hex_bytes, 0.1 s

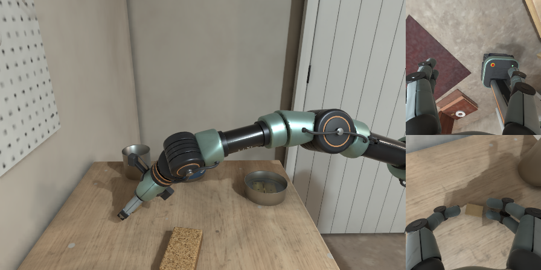R -177 432 574, -58 75 31, 38 -9 92, 42, tips 0 -30 129, 12 29 131, -12 29 131. L 758 450 -57, 0 100 0, -72 0 70, 126, tips 0 75 145, 12 -74 147, -12 -74 147. Camera 446, 0 39 92, 100 0 0

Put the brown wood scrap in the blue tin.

7EB7FD821800800800ABD800800800800800800800800800800800800800800800000800800800800800800800800800
